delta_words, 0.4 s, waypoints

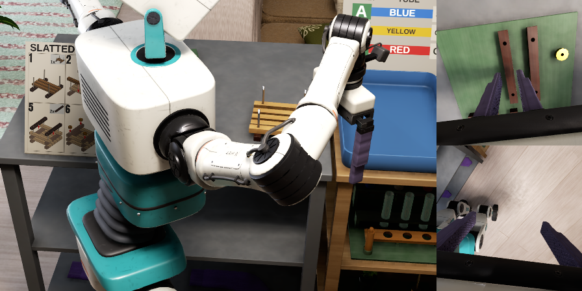R 222 846 1088, 0 100 0, 45 0 -89, 128. L -148 1148 1965, 0 100 0, 19 0 -98, 30. Base. Camera 2033, 0 60 80, 100 0 0

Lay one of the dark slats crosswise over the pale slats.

R right 0 L right 2 down 40 tipaway 0 B500500500
